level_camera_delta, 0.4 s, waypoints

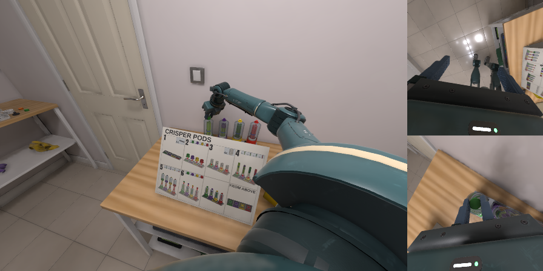R 29 371 704, -25 86 44, 87 0 49, 24. L -469 186 92, 0 100 0, 75 0 66, 110. Base. Head -41 36. Camera 571, 0 58 81, 100 0 0

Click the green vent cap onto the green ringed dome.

R500500500500500500513 L500500500 E499500
